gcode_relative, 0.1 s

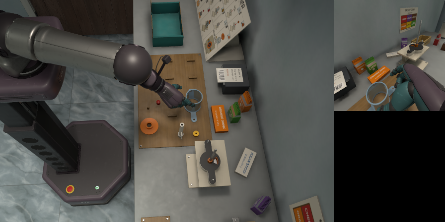R 569 21 129, 57 31 -76, 49 -87 1, 59, tips 15 -4 124, 15 97 125, 6 44 74, -10 40 66, -22 39 60. Base. Camera 437 -541 1163, 4 43 -90, 100 -6 1

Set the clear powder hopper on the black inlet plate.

G91 G1 X3.8 Y1.6 Z-2.9 A0.0 B0.0 C0.0 S59.1
